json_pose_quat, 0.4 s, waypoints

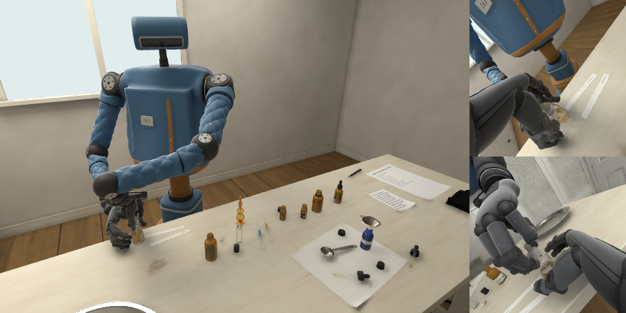R 457 78 946, 1 95 -30, 100 0 0, 65, tips 17 6 123, 27 87 125, 6 88 125, -16 88 121. L 454 86 992, 0 0 -100, 92 39 0, 50, tips 17 -13 123, 27 -80 125, 6 -80 124, -13 -40 66. Camera 1040 618 1537, -87 -27 -40, -29 96 -1
{"right": {"position": [0.457, 0.078, 0.946], "rotation": [0.415, -0.571, -0.570, -0.419], "gripper": 0.065, "thumb": [0.017, 0.006, 0.123], "index": [0.027, 0.087, 0.125], "middle": [0.006, 0.088, 0.125], "ring": [-0.016, 0.088, 0.121]}, "left": {"position": [0.454, 0.086, 0.992], "rotation": [0.001, -0.550, -0.835, 0.000], "gripper": 0.050, "thumb": [0.017, -0.013, 0.123], "index": [0.027, -0.080, 0.125], "middle": [0.006, -0.080, 0.124], "ring": [-0.013, -0.040, 0.066]}}

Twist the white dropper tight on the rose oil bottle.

{"right": {"rotation": [0.415, -0.572, -0.570, -0.419], "gripper": 0.066, "thumb": [0.017, 0.005, 0.123], "ring": [-0.016, 0.089, 0.121]}, "left": {"position": [0.455, 0.084, 1.003], "index": [0.026, -0.079, 0.125]}}
